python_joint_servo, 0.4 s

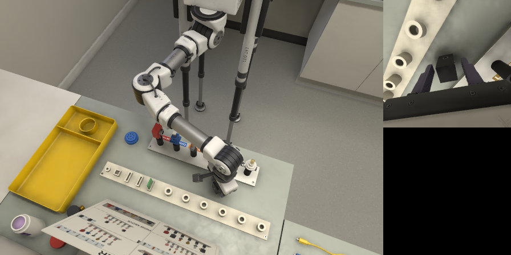R joints 20 92 -88 90 -90 93 112, 754 226 32, 3 -3 -100, -68 -74 0, 57. Torso joints 651. Base. Camera 1035 245 903, -47 -19 -86, -36 93 -1
arm.servo_j([0.356, 1.601, -1.541, 1.571, -1.578, 1.620, 1.960])
arm.gripper.move(0.057)
torso.move(0.651)
base.move(0.000, 0.000, 0.000)

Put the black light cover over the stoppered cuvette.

arm.gripper.move(0.045)
